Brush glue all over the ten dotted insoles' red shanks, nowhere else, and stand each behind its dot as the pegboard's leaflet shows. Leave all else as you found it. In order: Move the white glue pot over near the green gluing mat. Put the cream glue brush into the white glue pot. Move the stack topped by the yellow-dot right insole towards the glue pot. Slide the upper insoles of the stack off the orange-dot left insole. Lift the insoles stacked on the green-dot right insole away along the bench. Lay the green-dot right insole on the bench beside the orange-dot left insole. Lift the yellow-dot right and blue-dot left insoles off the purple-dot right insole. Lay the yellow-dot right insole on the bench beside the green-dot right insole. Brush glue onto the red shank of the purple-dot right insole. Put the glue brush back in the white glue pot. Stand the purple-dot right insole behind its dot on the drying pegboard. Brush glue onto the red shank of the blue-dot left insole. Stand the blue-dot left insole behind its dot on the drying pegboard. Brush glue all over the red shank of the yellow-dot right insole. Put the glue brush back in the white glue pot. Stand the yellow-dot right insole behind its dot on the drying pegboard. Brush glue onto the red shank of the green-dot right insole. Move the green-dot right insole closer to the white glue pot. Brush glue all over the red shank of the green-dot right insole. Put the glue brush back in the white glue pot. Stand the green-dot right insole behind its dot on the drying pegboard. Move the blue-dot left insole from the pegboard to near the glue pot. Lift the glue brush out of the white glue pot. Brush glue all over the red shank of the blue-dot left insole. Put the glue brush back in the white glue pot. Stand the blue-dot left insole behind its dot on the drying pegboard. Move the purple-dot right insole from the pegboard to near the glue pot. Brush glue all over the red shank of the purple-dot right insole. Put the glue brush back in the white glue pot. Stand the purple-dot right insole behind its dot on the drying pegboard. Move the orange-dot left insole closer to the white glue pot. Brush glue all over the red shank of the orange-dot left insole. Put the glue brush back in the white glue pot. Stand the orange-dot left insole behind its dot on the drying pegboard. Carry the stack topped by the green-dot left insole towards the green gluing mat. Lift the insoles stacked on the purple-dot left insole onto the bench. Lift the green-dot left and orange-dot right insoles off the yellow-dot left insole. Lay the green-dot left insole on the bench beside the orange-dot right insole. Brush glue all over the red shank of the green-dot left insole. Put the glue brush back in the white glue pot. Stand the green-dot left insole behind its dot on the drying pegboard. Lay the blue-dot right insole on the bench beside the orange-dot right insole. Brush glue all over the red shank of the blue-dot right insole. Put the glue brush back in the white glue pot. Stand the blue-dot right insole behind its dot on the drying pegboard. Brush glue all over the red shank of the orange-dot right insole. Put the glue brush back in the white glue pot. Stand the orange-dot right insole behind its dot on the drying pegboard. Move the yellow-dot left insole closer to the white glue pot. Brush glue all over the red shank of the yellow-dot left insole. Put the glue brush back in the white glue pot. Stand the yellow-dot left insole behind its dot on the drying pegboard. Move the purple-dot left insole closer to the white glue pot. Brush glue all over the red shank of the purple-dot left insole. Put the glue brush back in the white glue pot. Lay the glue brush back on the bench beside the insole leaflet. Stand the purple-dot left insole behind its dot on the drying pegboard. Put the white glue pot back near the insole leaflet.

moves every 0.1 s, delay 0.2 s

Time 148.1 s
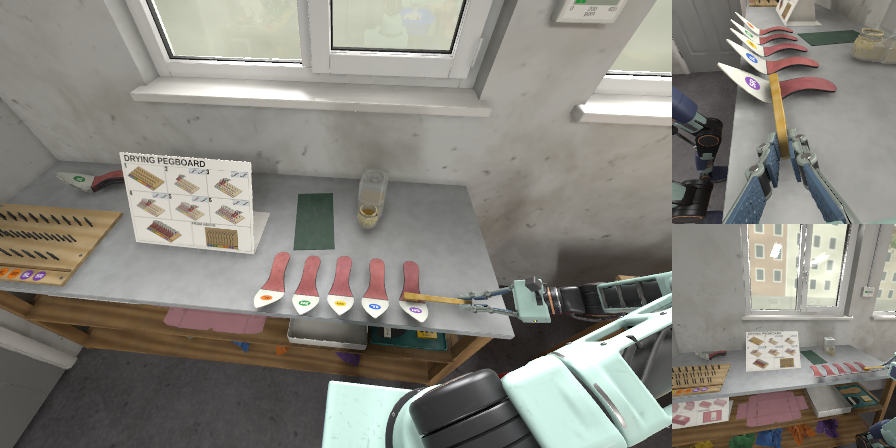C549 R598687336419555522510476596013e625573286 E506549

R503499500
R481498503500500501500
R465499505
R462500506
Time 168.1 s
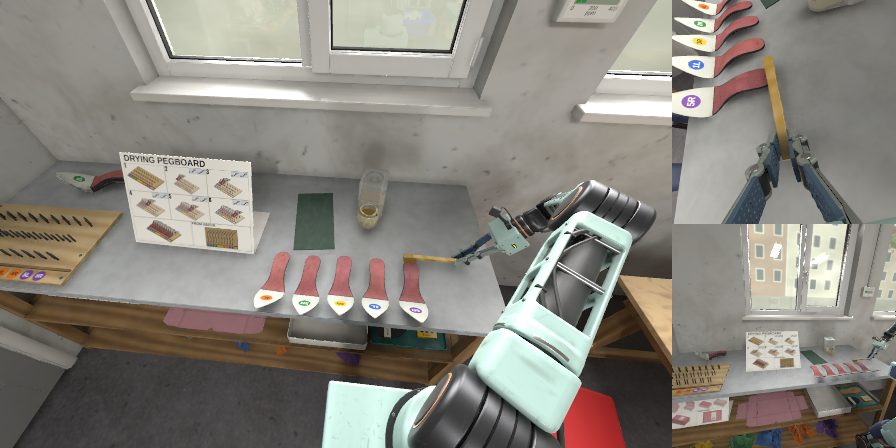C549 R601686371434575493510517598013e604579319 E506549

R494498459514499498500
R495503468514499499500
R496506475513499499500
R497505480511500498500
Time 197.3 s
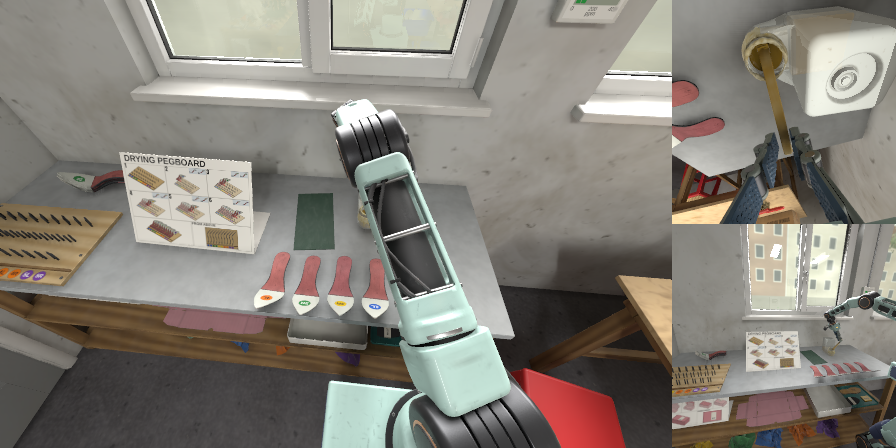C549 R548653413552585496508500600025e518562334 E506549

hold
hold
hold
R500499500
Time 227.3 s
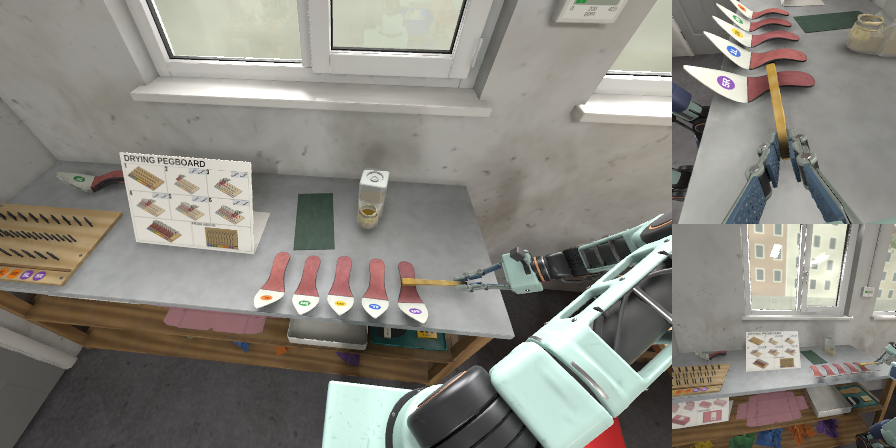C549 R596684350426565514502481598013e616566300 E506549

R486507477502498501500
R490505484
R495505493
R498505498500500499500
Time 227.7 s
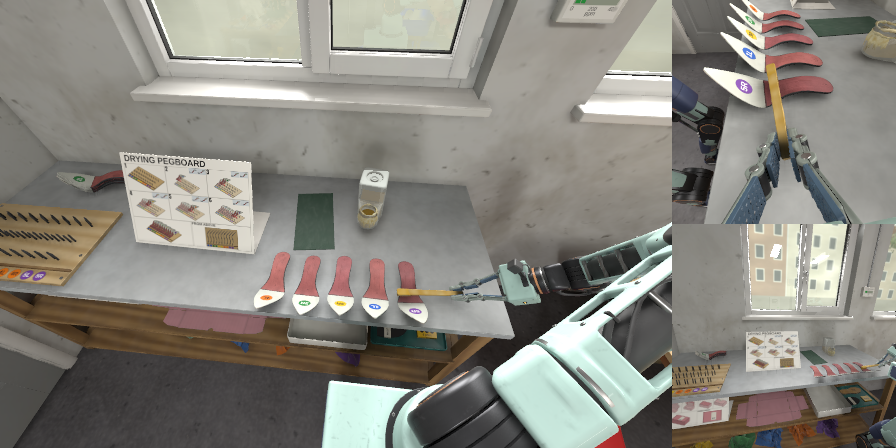C549 R591685341425565515500477597013e617563296 E506549

R501504500
R503502499500500499500
R510501499500500499500
R517500500
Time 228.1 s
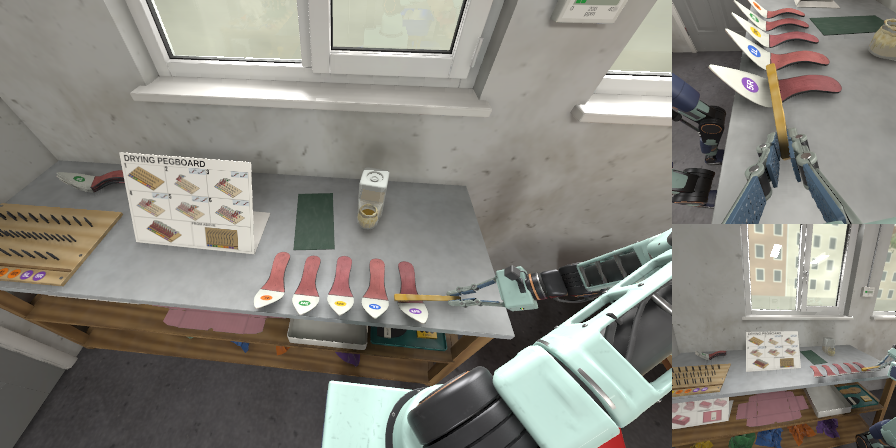C549 R590687339425565515500477597013e618563295 E506549

R520500499
R520500499500500499500
R523500499
R522500499
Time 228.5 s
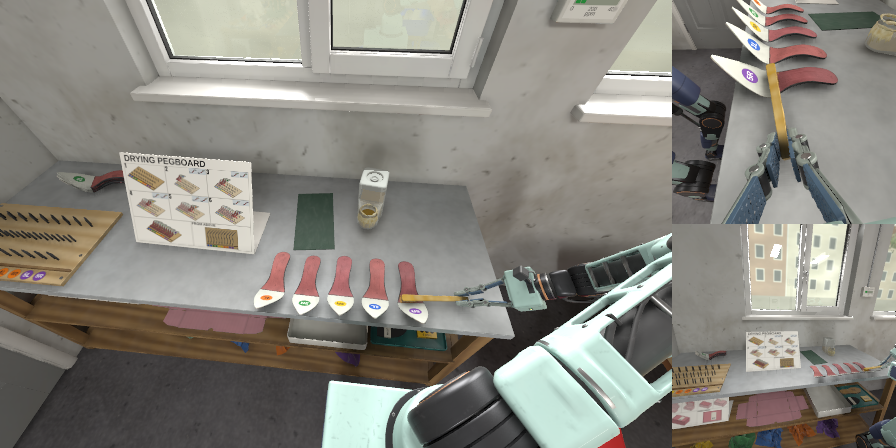C549 R596687339426566515499477597013e618565295 E506549

R504499500
R481498501
R464499502500500500500
R461500502
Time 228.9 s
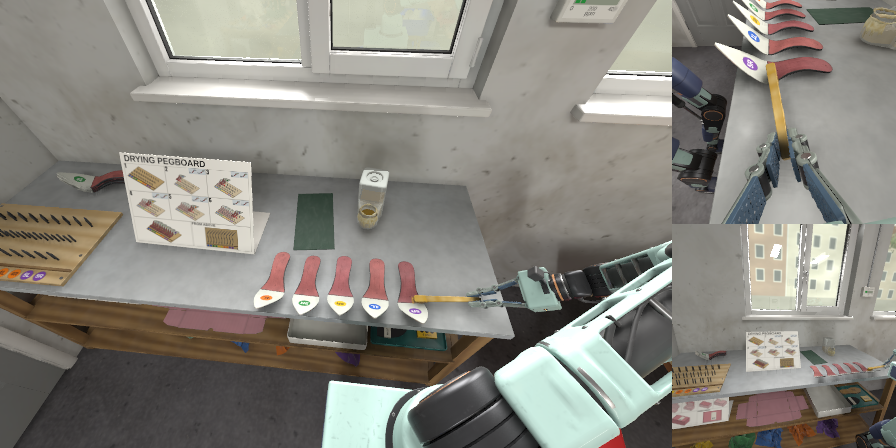C549 R603687339426566515499477597013e619567294 E506549

R477501501500500500500
R497501500
R512501499500500500500
R519501499
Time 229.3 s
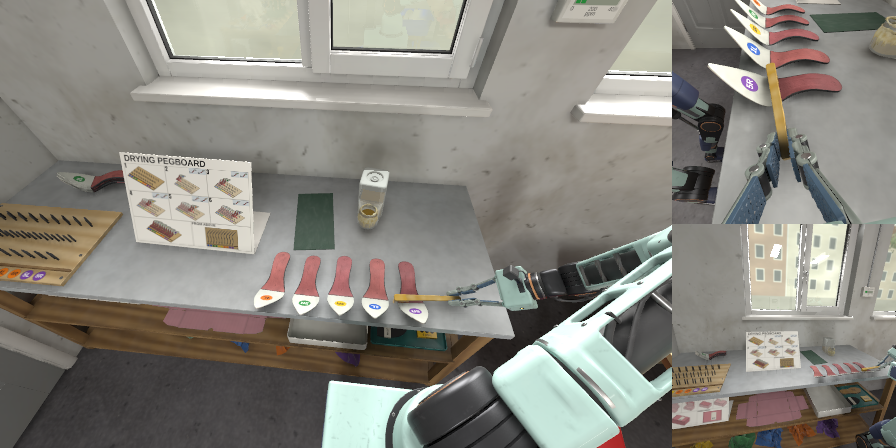C549 R590687339427566515499477597013e617562295 E506549

R520500499500500499500
R520500499
R523500499500501499500
R522500499
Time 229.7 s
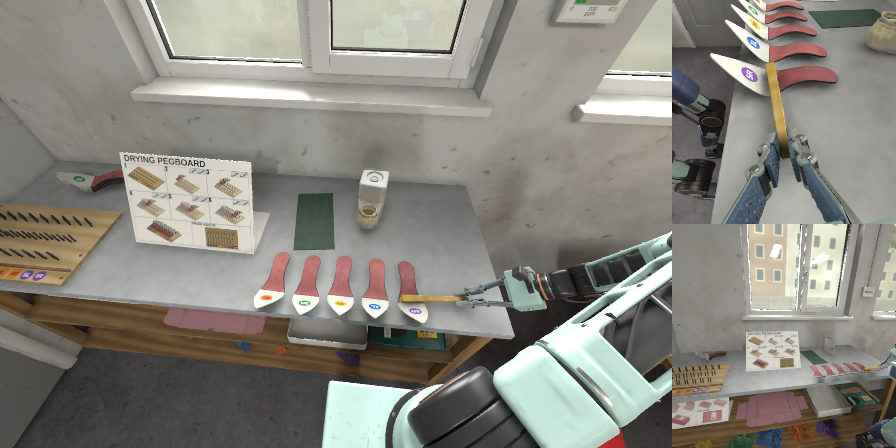C549 R596687339427567515499477597013e618564295 E506549

R503499500
R481497501
R465498502
R461500502
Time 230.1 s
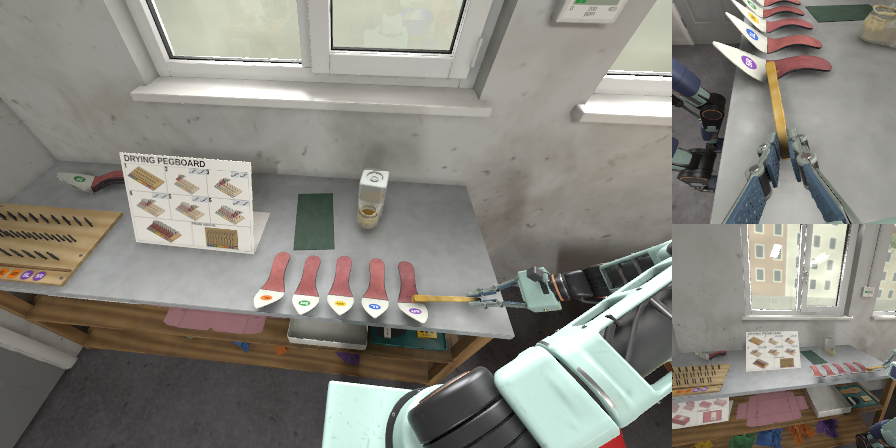C549 R603687339428567516500477597013e619566294 E506549

R477501501
R498502500
R512501499500500500500
R518500499
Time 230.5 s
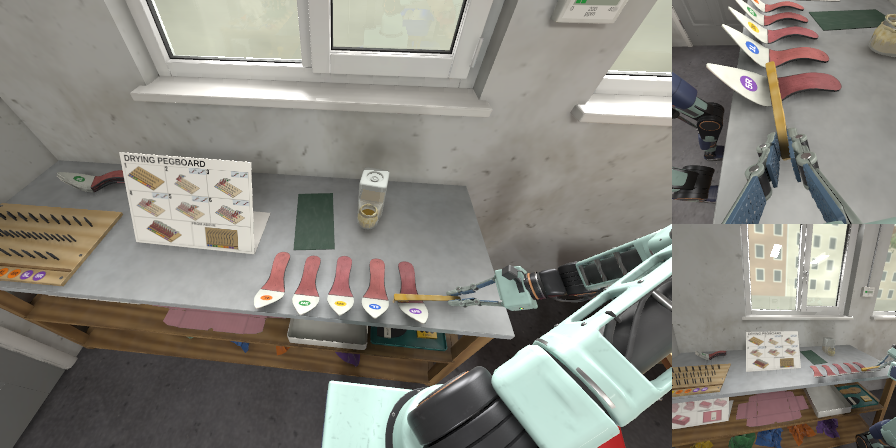C549 R590687339428568516500477597013e616561295 E506549

R520500499500500499500
R520501499
R523501499
R522500499
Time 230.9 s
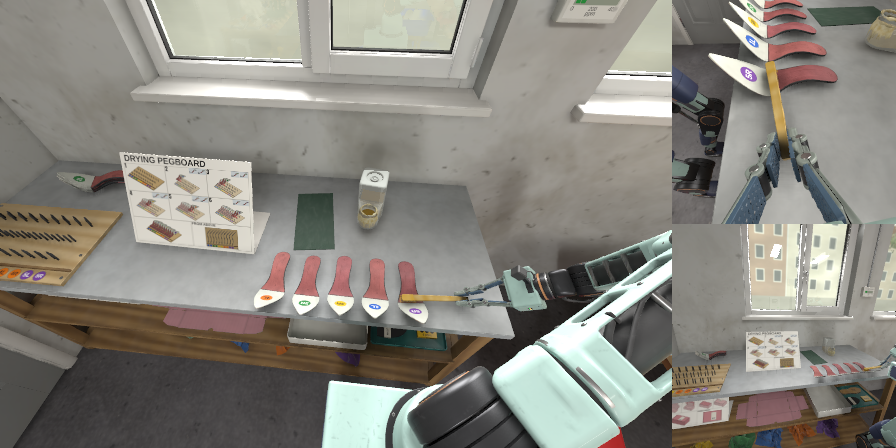C549 R596687339429568516500477597013e617563295 E506549

R503498500
R481497501e497491499
R465498502e494486500
R462500501
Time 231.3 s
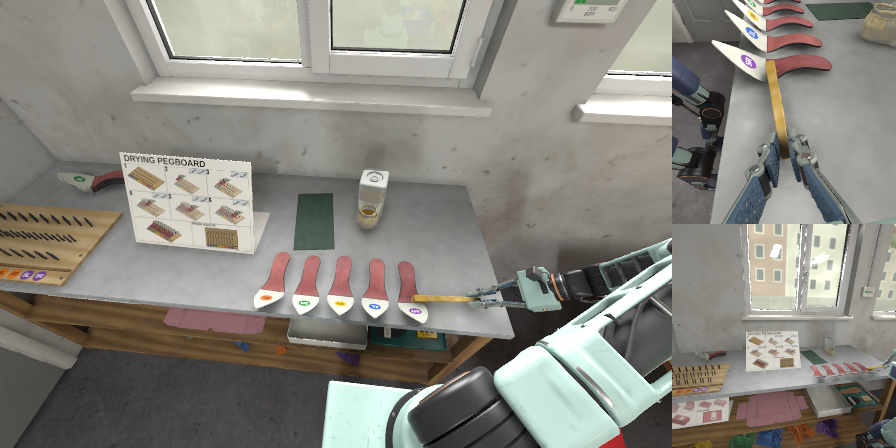C549 R603687339428568516500477597013e618565294 E506549

R477501501500500500500
R497501500
R512501499500500500500
R519501499
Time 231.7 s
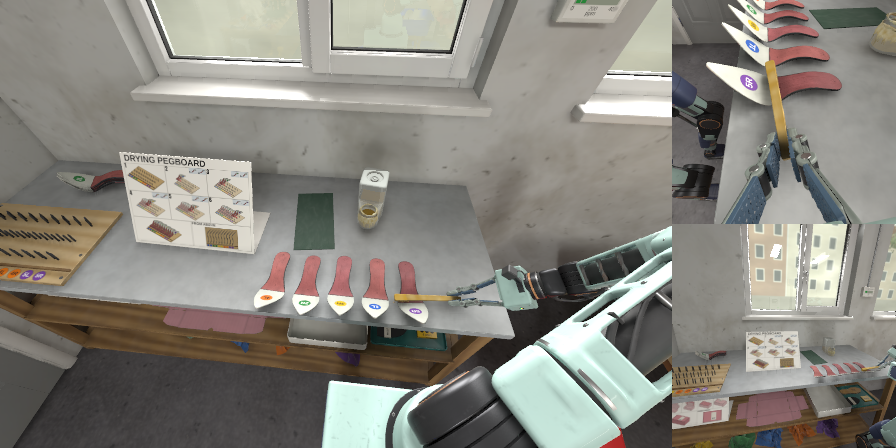C549 R590686339429569516500477597013e616560295 E506549

R520500500500500499500
R519500500
R520500499
R521501499
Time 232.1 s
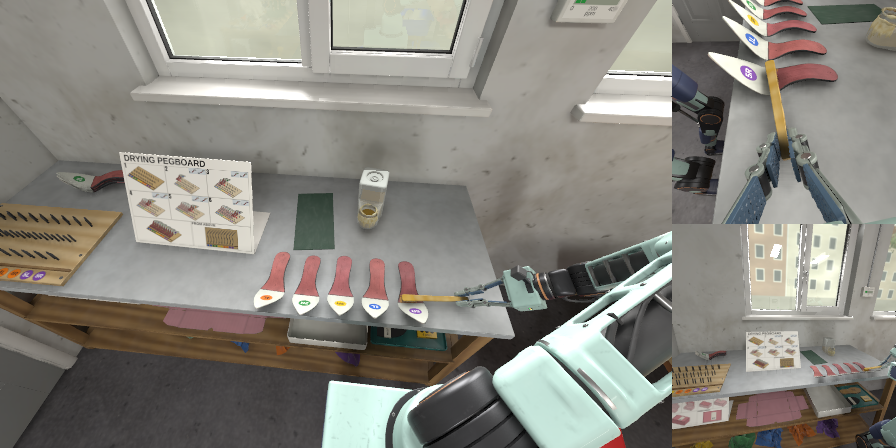C549 R596687339429569516500477597013e617562294 E506549

R514500499
hold
hold
hold
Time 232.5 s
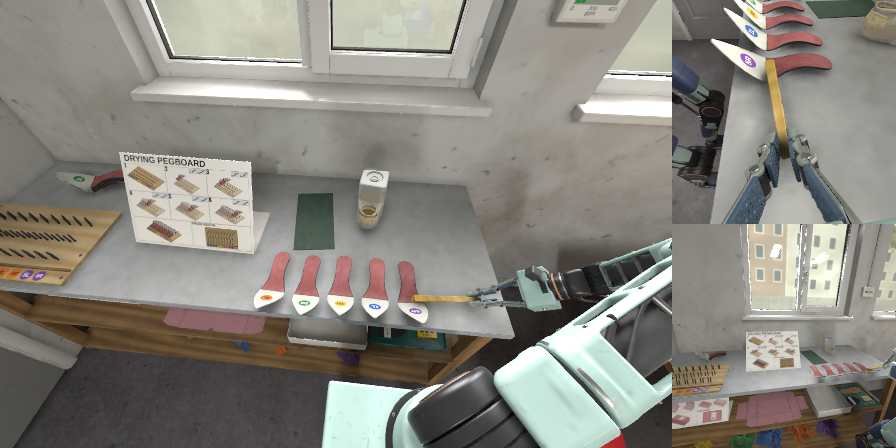C549 R604687339430569516499477597013e619565294 E506549

R490499501
R478498501
R466498502
R463500501
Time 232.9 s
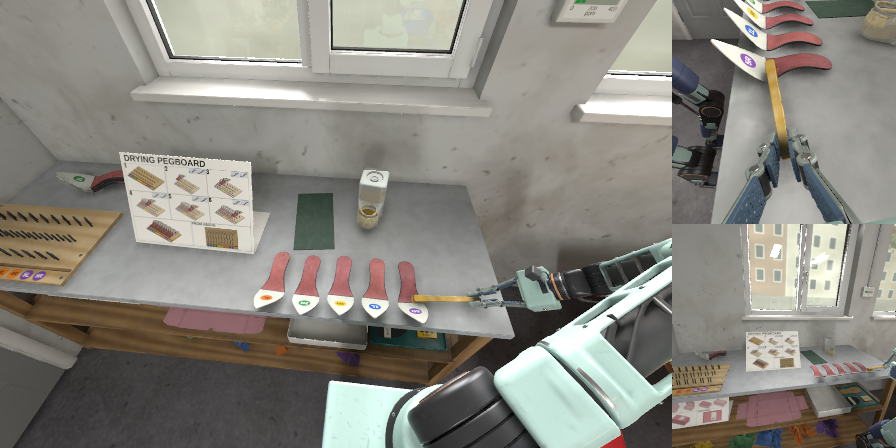C549 R604687339430569516500477597013e618564294 E506549

R477501501500500500500
R497502500
R512501499500500500500
R519500499
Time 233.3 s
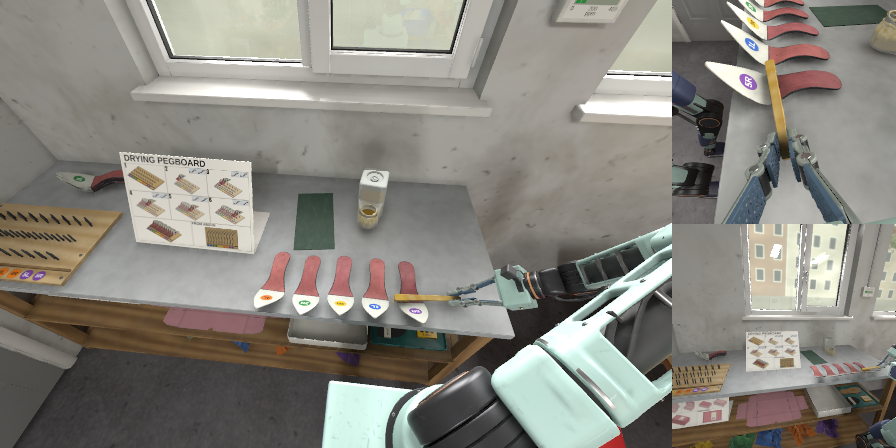C549 R590686339430570516500477597013e616559295 E506549

R520500499
R520500499500500499500
R523500499
R522500499
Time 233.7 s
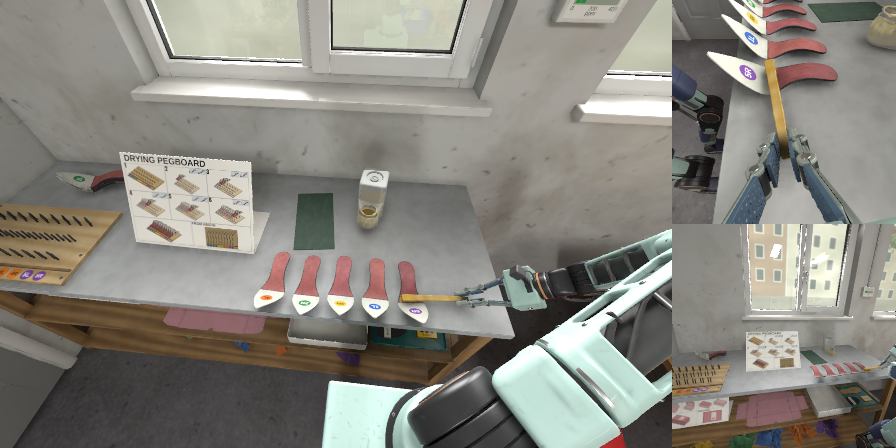C549 R596687339430570516499477597013e617561295 E506549

R504499500
R482497501
R464498502
R460500502
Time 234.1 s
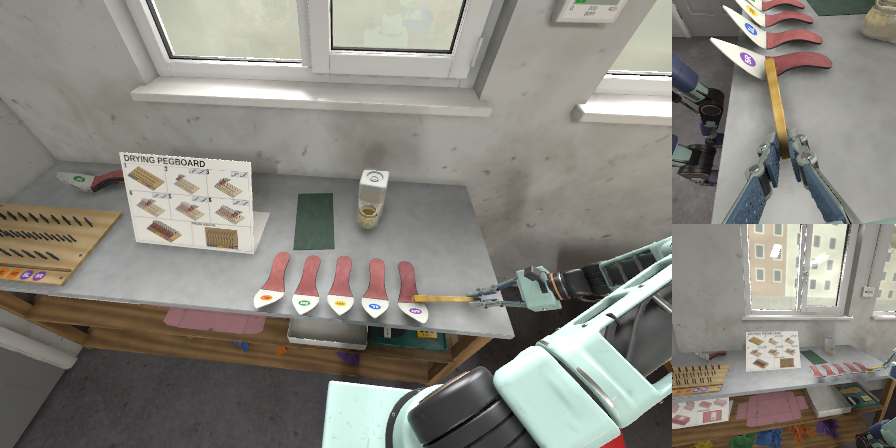C549 R603687339431570516499477597013e618563294 E506549

R477502501
R498502499500500500500
R512501499
R519500499
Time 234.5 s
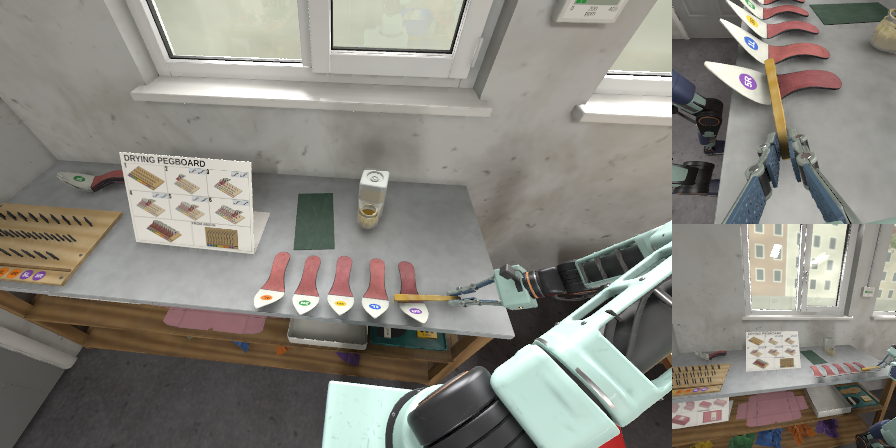C549 R590686339431571516499477597013e615558295 E506549

R520500499500500499500
R520501499
R523500499500501499500
R522500499
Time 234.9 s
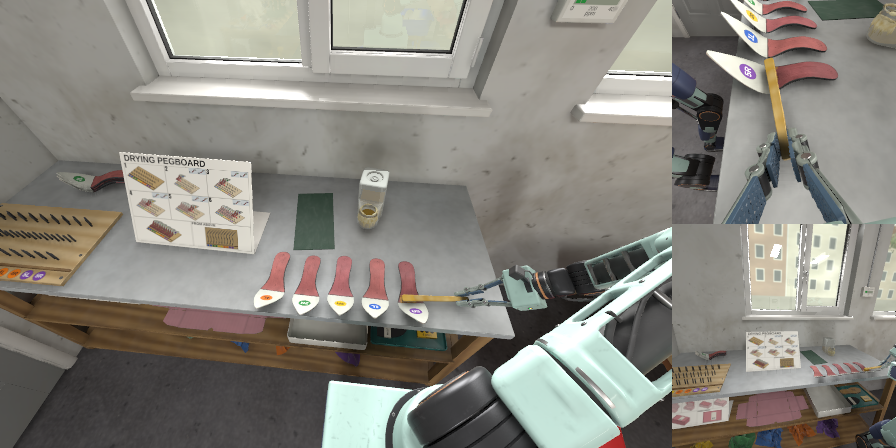C549 R595687339431571516499477597013e616560295 E506549

R503498500
R481497501
R464498502
R461499502e494489501
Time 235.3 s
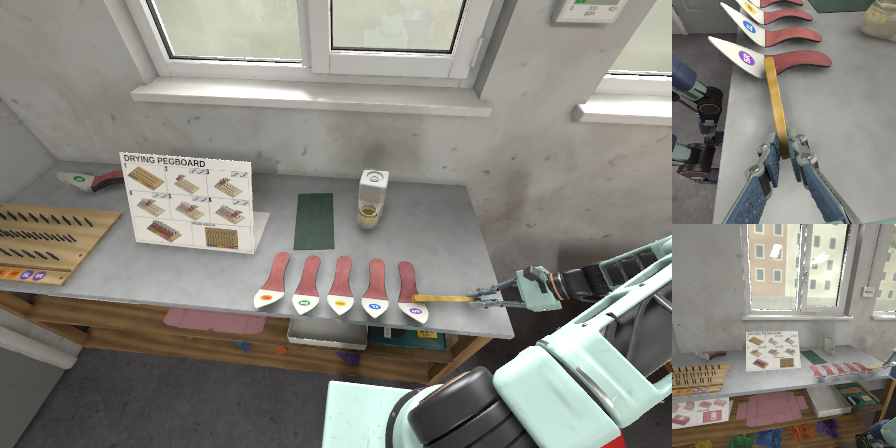C549 R603687339432571517500477597013e617562294 E506549

R477501501
R498502500500500500500
R512502499
R519501499
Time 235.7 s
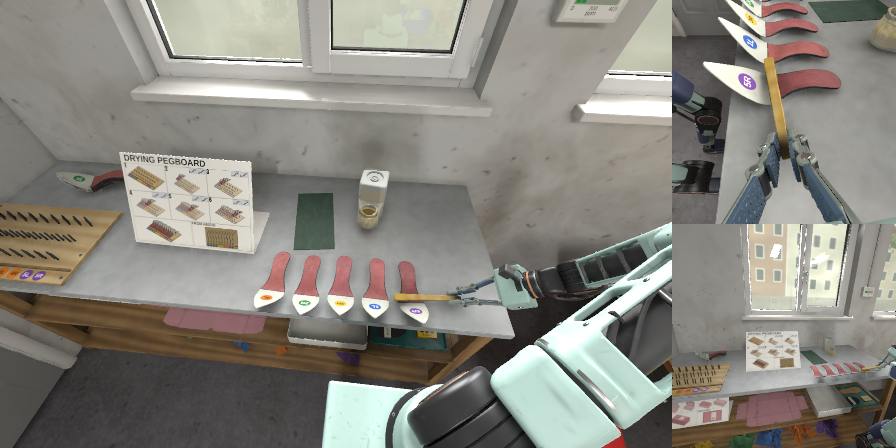C549 R590686339433572517500477597013e615557294 E506549

R521500499
R520500499500500499500
R522500499
R522500499
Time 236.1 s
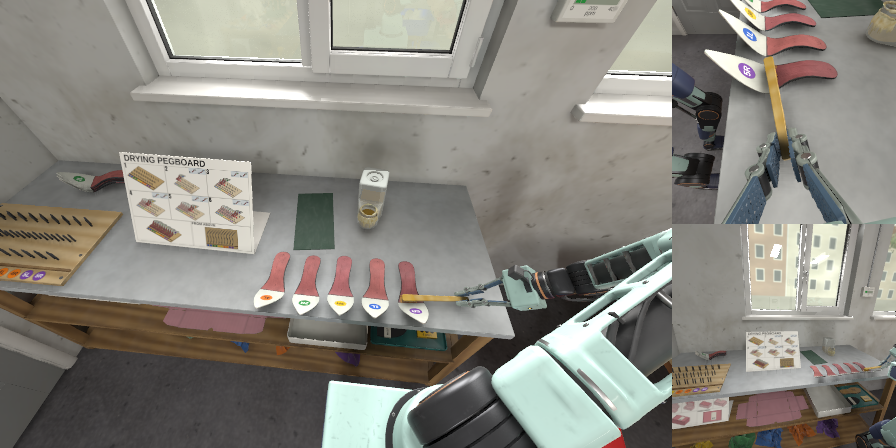C549 R596687339433572517500477597013e616559294 E506549

R504499500
R481497501
R464497502
R461500502500500499500
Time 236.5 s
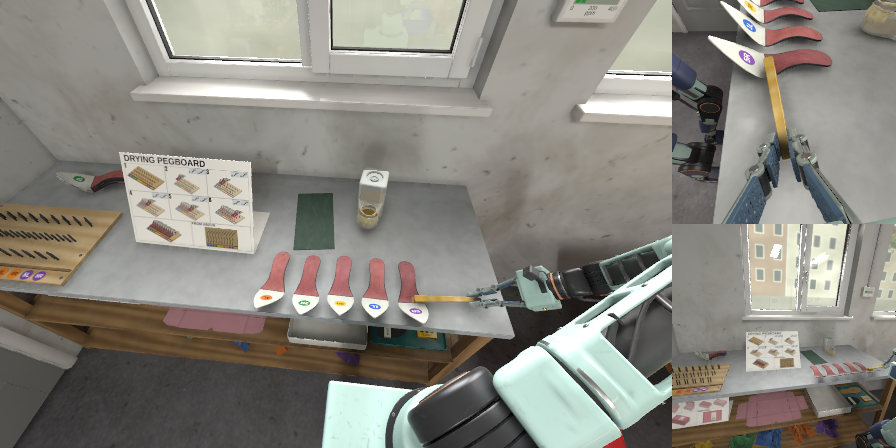C549 R603687339433572517500477597013e617561294 E506549

R477502501
R498502500500500500500
R513501499
R519501499
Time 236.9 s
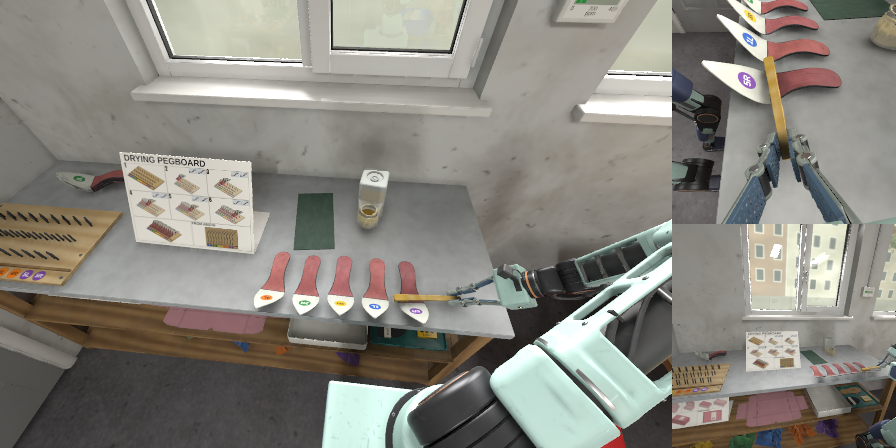C549 R589686339434573517499477597013e614556295 E506549

R519500499500500499500
R519500499
R521500499
R521500499
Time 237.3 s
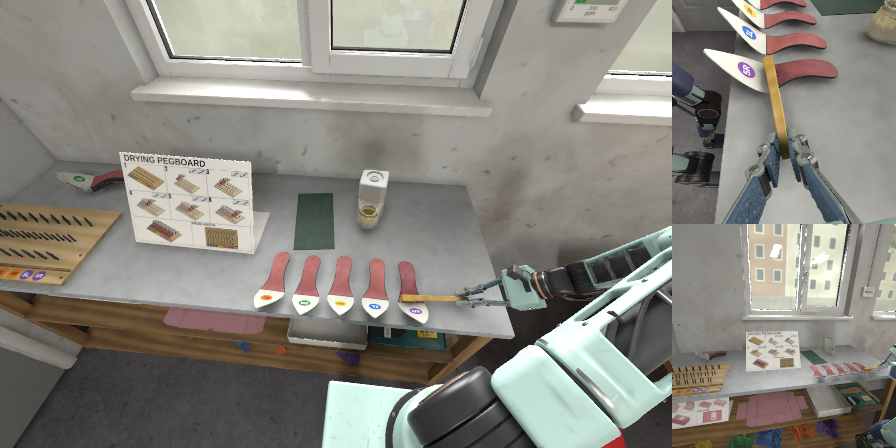C549 R596687339434573517499477597013e615558294 E506549

R513500500
hold
hold
R500500500
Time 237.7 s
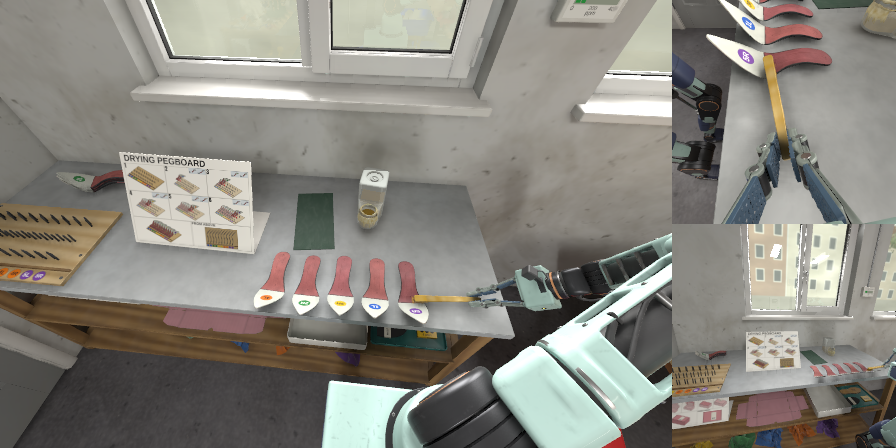C549 R604686339434574517499477597013e617560294 E506549

R499500500
R490499502499500500500
R481496505497500500500
R479494512493500500500
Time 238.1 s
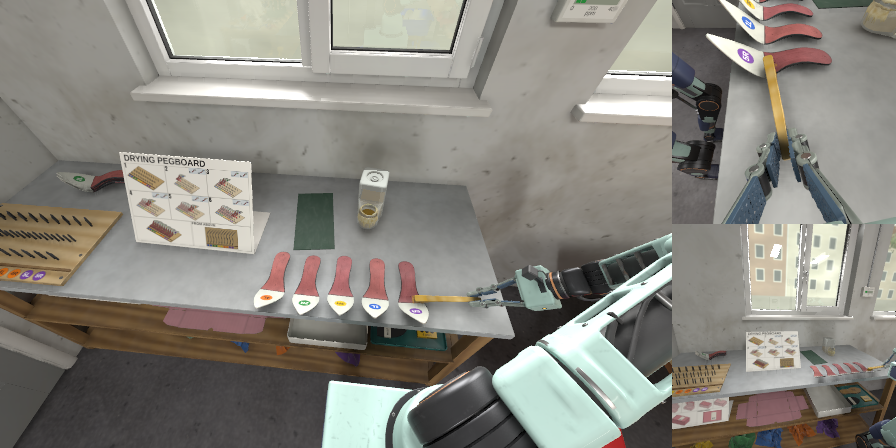C549 R604687339434574517499477597013e617560294 E506549

R484493520490500500500
R492492530488500500500
R500493536486500500500
R502497536486500500500
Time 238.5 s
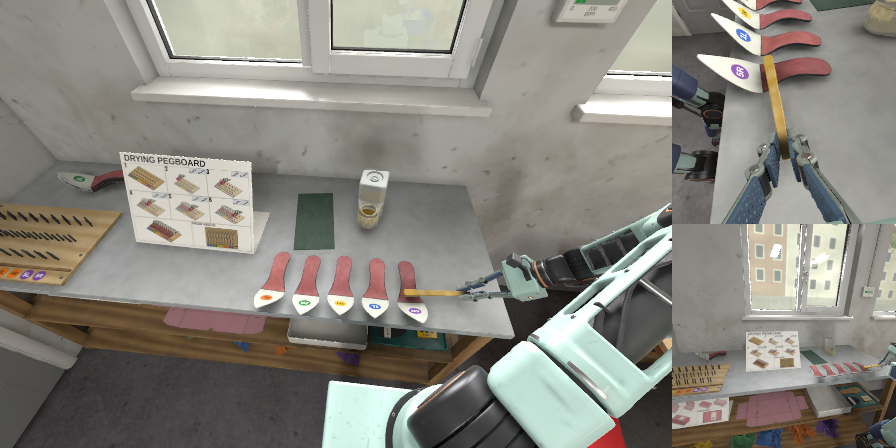C549 R596684344435575510500486599013e611557301 E506549

R501501532486500500500
R501503527487500500500
R501504522488500500500
R501505519492500499500
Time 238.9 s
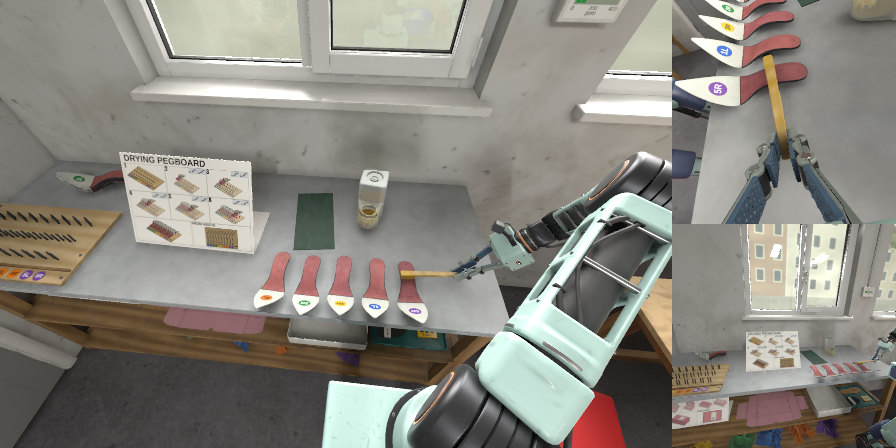C549 R596683359435576493499508600013e603567316 E506549

R500505518496500499500
R501504517
R501504516
R500503515502501499500
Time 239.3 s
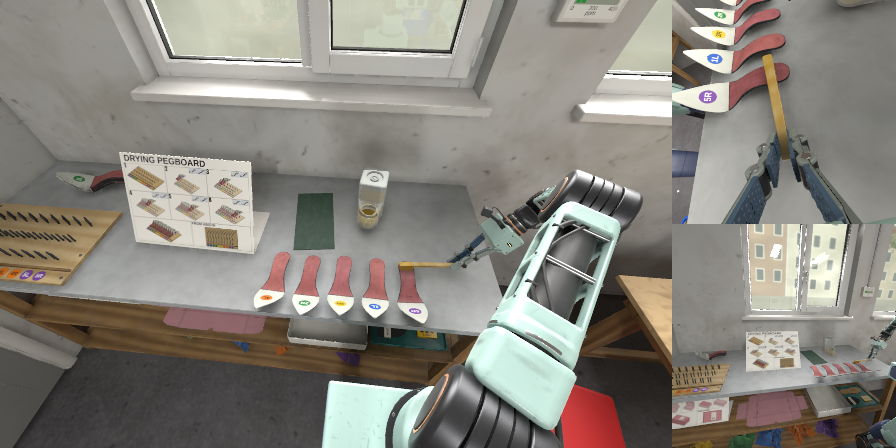C549 R596684368436575483499522598013e599580324 E506549

R500502512504501499500
R500496499508500500500
R501491483512500500500
R500489466515500500500
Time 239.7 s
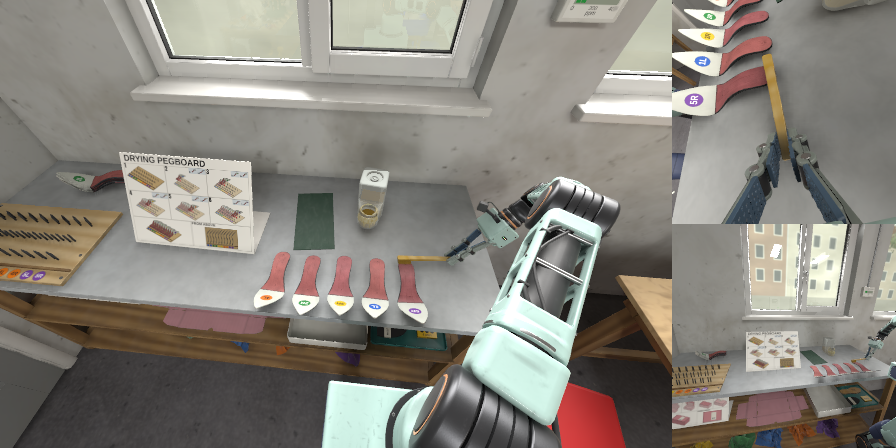C549 R596686374436576485499519598013e598585325 E506549

R498492457515500500500
R498498459514500499500
R498503466514500499500
R498505474513499500500
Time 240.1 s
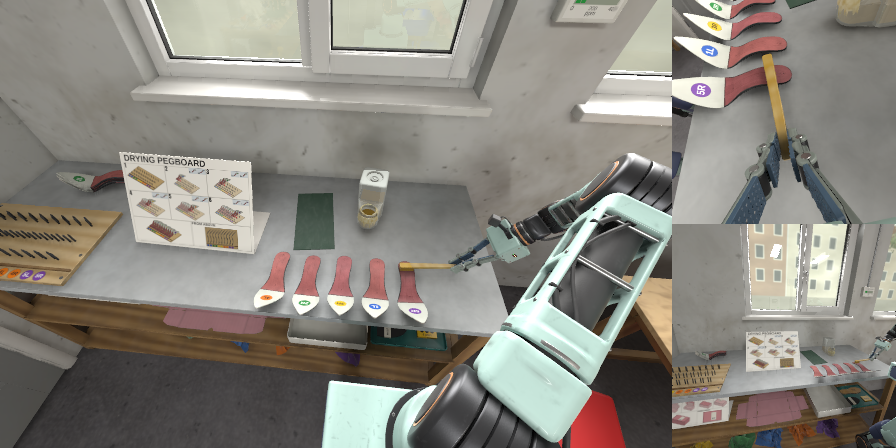C549 R596683364436577499500501600013e604564314 E506549

R499505481511499500500e517495472
R499505483509500500500
R499504483508500499500
R500505484505500499500
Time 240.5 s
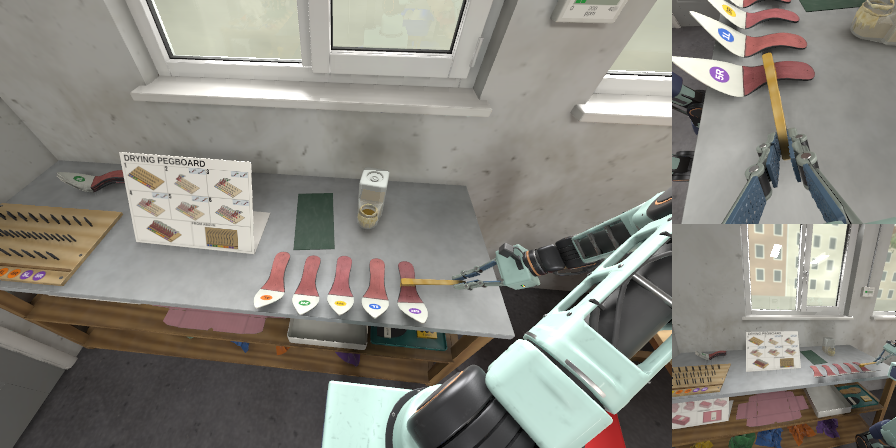C549 R595684350437576516499478598013e611556300 E506549

R500505485
R500504486495500500500
R501501491490500500500
R500495504488500500500
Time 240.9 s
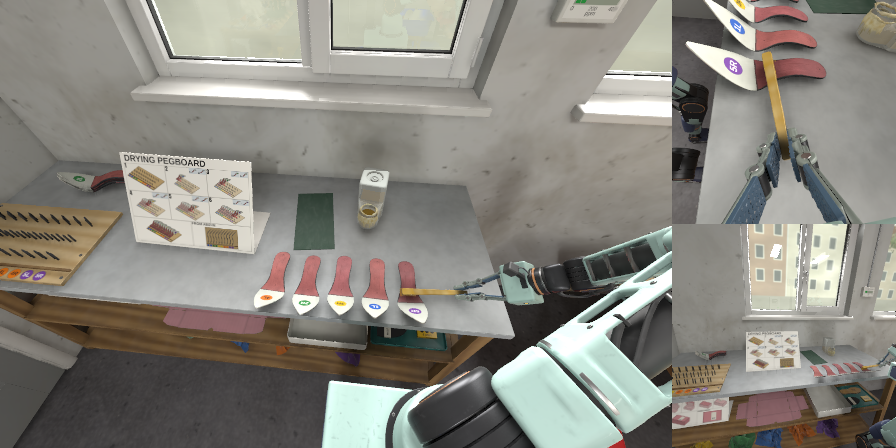C549 R595686343438575523499471596013e615556292 E506549

R500490517488500500500
R501490529487500500500
R501492537486500500500
R501497537486500500500
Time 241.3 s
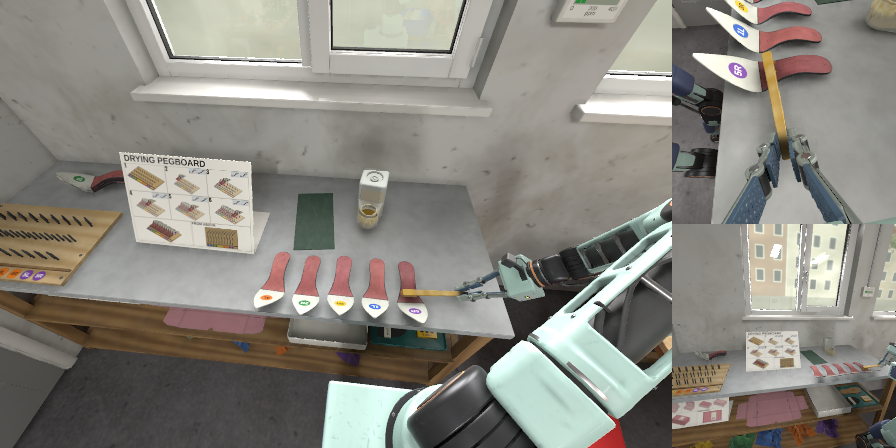C549 R596684344438578511500486599013e610555301 E506549

R501501532486500500500
R501504526487500500500
R501504523488500499500
R500504519492500499500
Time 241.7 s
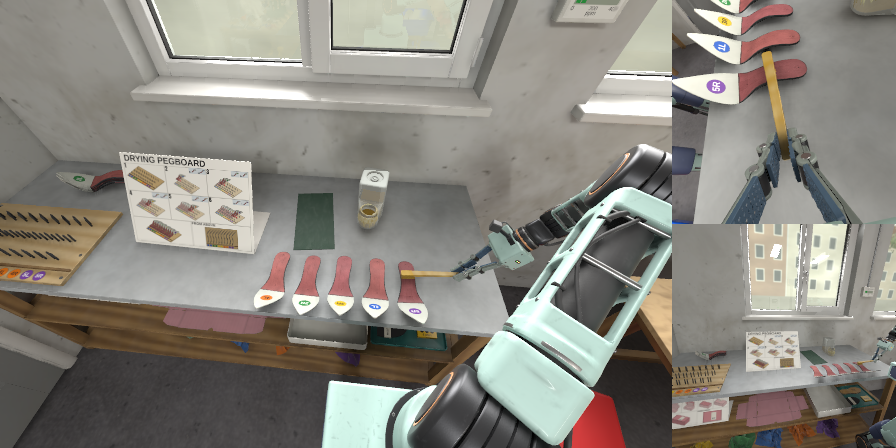C549 R596683359438578493499508600013e602564316 E506549

R500504518496500499500
R501504517
R501504516
R500504516502500500500
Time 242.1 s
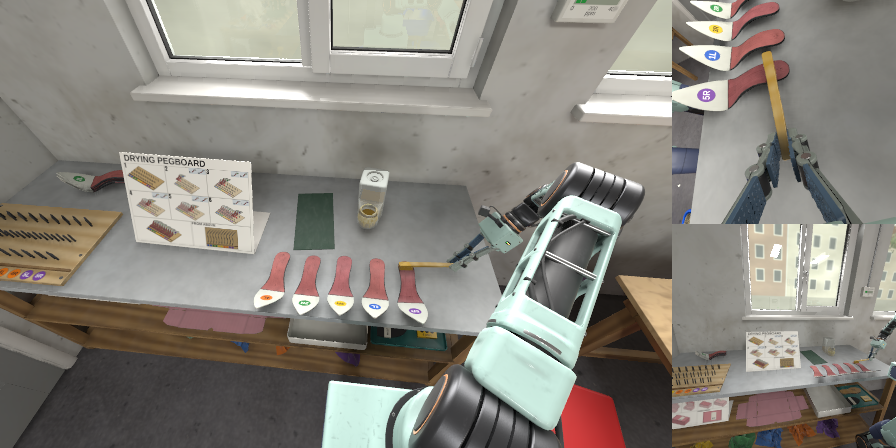C549 R596684367439577483499521598013e597576324 E506549

R500503512504500499500
R501496499508500499500
R501490483513501499500
R499489466515501500500
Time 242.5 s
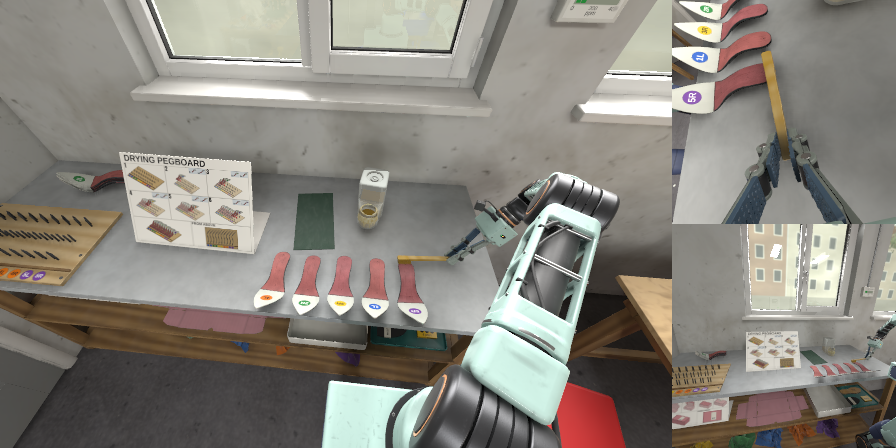C549 R596686374440578484499520598013e596582326 E506549

R498492456514500500500
R497498459514499500500
R498503466514499500500
R498505475513500500500
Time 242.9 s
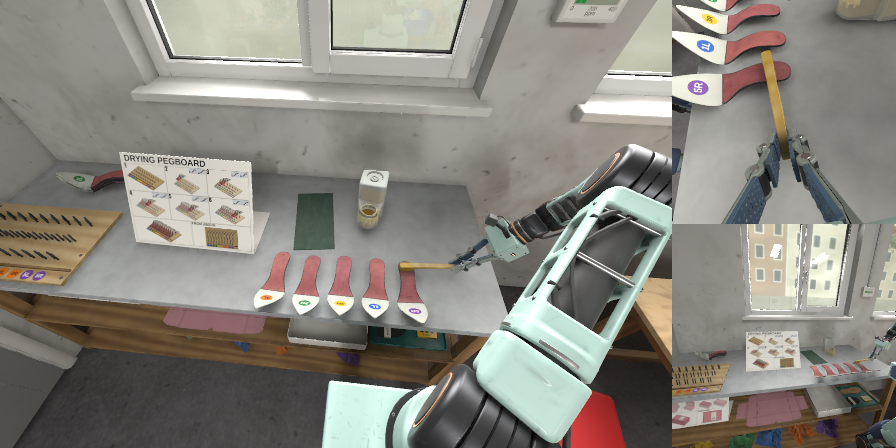C549 R596682362440580501500499600013e602561314 E506549

R499505480512500500500
R499505482510500499500
R499504483508500499500
R500505484
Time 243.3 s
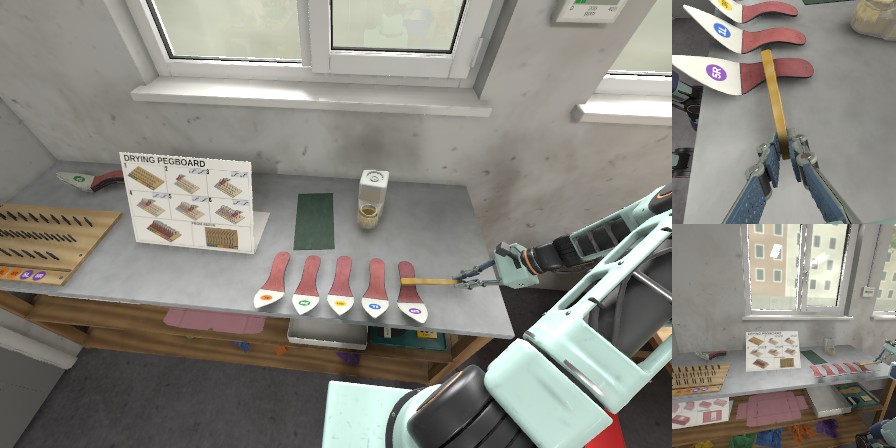C549 R596684350441579517500478598013e610554300 E506549

R500505485
R500503487495500500500
R501501490491500500500
R500495503489500500500
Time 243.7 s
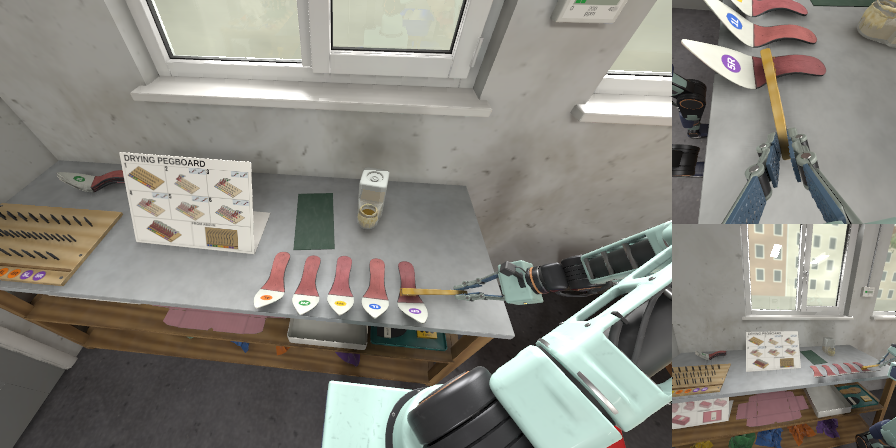C549 R595686344442578523500471596013e614553293 E506549

R499491517488500500500
R500490530486500500500
R501492537486500500500
R501497536486499500500
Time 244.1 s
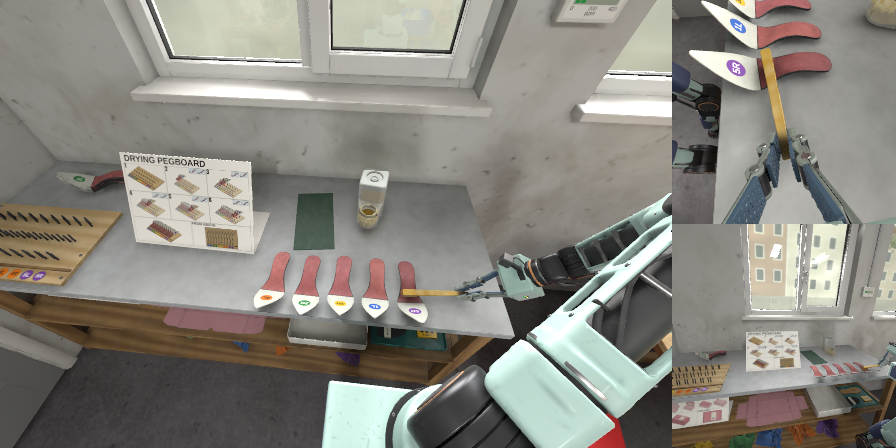C549 R595684344442581512500486599013e608552301 E506549

R501501530487500500500
R501502518492500500500
R500501506
hold
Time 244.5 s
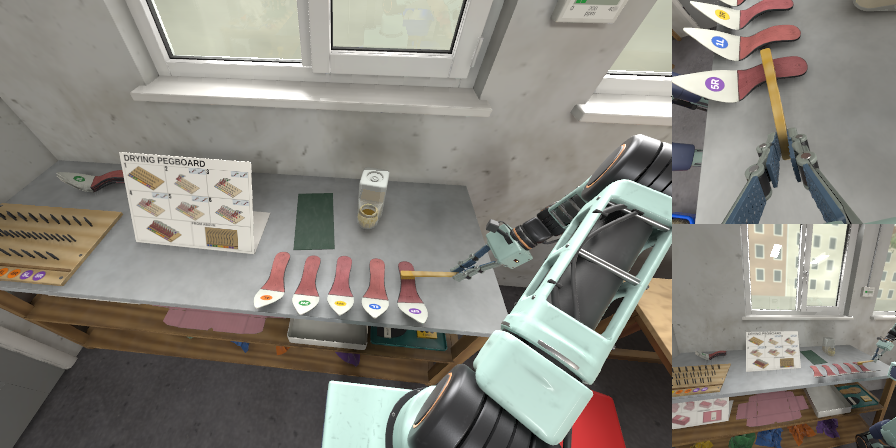C549 R596682358442581493499508600013e599561316 E506549

hold
hold
hold
R501501509495500500500
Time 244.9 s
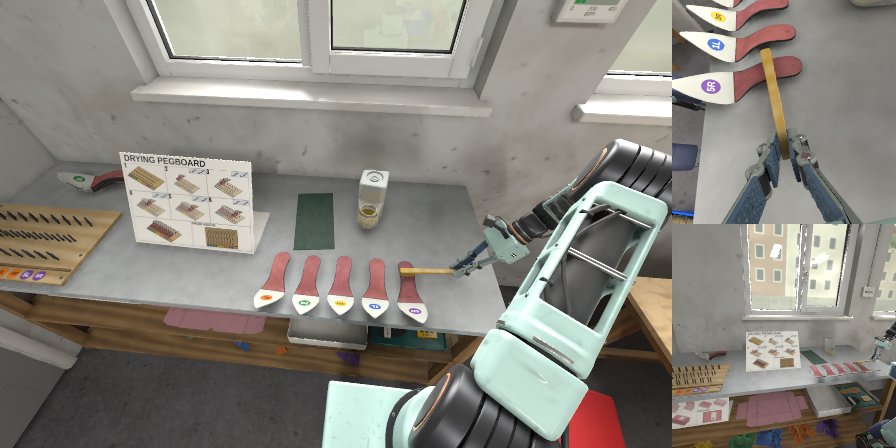C549 R596683360442581492499510600013e598562318 E506549

R501503518490500499500
R500505521491500499500
R500504519495500499500
R501504517
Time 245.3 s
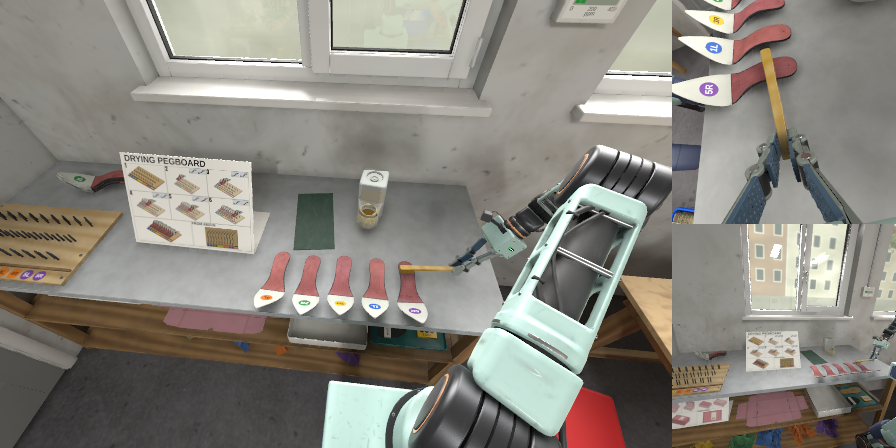C549 R596683363442581488499515599013e596568322 E506549

R501504516
R501504515502500500500
R501502512504500499500
R500496499508501499500
